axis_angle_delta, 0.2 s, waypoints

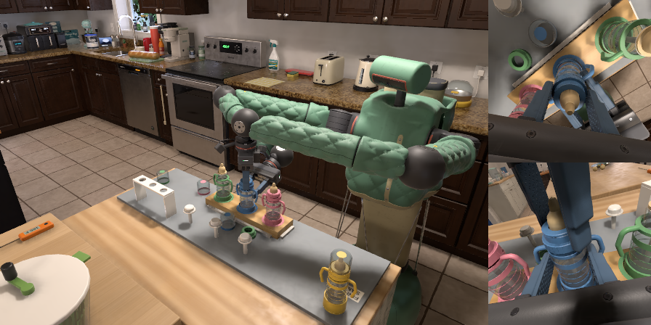R 735 -258 103, 96 0 -30, -1 -100 0, 47. L 744 -259 145, 0 0 -100, -79 -62 0, 48. Base. Camera 1521 376 721, -69 -57 -45, -63 78 -1

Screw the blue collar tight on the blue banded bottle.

right position: 0.0 0.0 0.0; rotation: -0.80 0.31 0.51 0.1; gripper: 3.8
left position: 0.0 0.0 0.0; rotation: 0.01 0.01 -1.00 7.0; gripper: 4.2
base: 0.0 0.0 0.0
